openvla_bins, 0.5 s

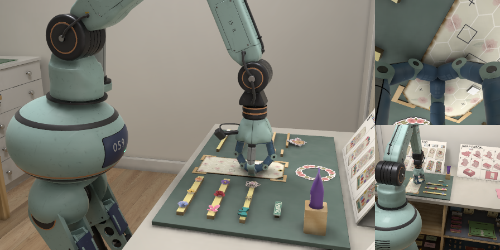R 168 122 1045, 3 95 30, 28 -29 91, 0, tips 0 -8 132, 8 4 132, -6 4 129. Base. Camera 446, -2 -95 -30

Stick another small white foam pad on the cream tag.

128 122 127 128 128 128 32 128 118 131 137 134 130 119 133 130 128 128 128
